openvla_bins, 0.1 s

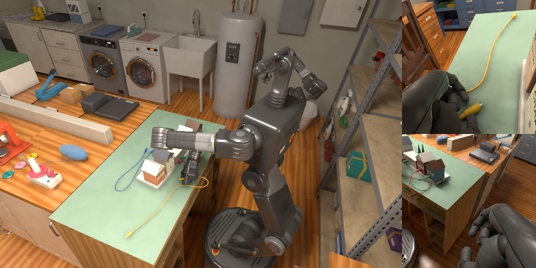R 452 -329 1588, -9 96 27, -99 -12 11, 8, tips 18 30 106, 18 64 108, 6 43 74, -10 40 66, -22 39 60. L -102 252 1287, -45 74 50, -17 -62 76, 11, tips 18 -28 107, 18 -65 108, 7 -44 74, -10 -40 66, -21 -39 59. Base. Camera 1865, 2 -78 -63

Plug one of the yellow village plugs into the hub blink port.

128 128 128 128 128 128 23 128 128 128 128 128 128 128 128 128 128 128 128 128 128 128 128 126 127 128 128 128 30 128 128 128 128 128 128 128 128 128 128 128 128 128 128 128 128 128 128
